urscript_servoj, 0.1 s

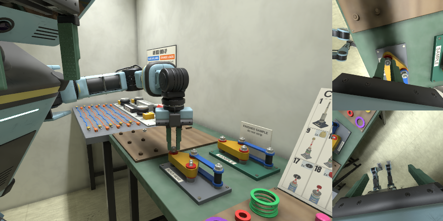R joints 161 39 -83 106 -52 109 -104, 398 -168 311, 0 0 -100, 0 -100 0, 110. L joints 132 44 -92 104 96 -92 158, 524 213 70, 0 0 -100, 99 15 0, 16. Torso joints 285. Base. Camera 558 -380 317, -9 97 -22, 100 9 -1
servoj([2.8184, 0.6781, -1.4425, 1.8446, -0.9101, 1.9070, -1.8216]) # right
rq_move(0) # right
servoj([2.3080, 0.7704, -1.6018, 1.8067, 1.6744, -1.6070, 2.7549]) # left
rq_move(217) # left
set_torso([0.285])
set_base([0.000, 0.000, 0.0000])

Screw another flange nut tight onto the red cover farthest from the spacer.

servoj([2.2952, 0.7713, -1.5882, 1.8071, 1.6669, -1.6130, 2.5460]) # left
rq_move(233) # left
